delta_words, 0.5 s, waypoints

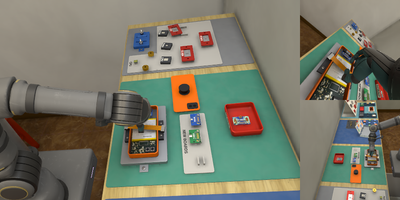R -95 561 478, 0 100 4, 17 -4 98, 13, tips 14 21 90, 14 57 91, 5 37 62. Camera 611, -10 70 71, 99 14 0

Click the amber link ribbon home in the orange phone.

R left 1 down 11 ccw 1 close 1t500500500i500500499m500501500
